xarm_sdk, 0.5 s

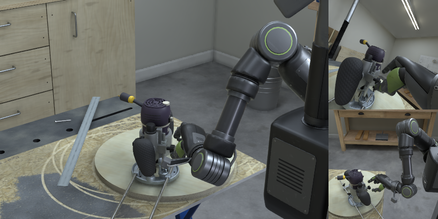R 414 50 957, 73 -12 -68, 49 -59 64, 23, tips 16 24 114, 17 75 113, 6 50 71, -12 46 64, -26 44 58. Camera -492 857 1612, 69 -59 -42, -64 -77 1
arm.set_servo_cartesian([413.8, 49.6, 956.5, 136.8, -22.0, 59.2])
arm.set_gripper_position(230)
arm.move_thumb(16.1, 24.1, 113.6)
arm.move_index(17.5, 75.4, 113.3)
arm.move_middle(6.2, 50.4, 70.9)
arm.move_ring(-11.9, 46.3, 64.0)
arm.move_little(-26.1, 43.9, 58.3)

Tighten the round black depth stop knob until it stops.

arm.set_servo_cartesian([427.6, 46.3, 937.6, 136.6, -22.7, 57.5])
arm.set_gripper_position(127)
arm.move_thumb(16.1, 33.5, 113.7)
arm.move_index(18.0, 68.2, 113.3)
arm.move_middle(6.2, 50.3, 70.1)
arm.move_ring(-12.0, 46.1, 64.4)
arm.move_little(-26.1, 43.2, 57.8)
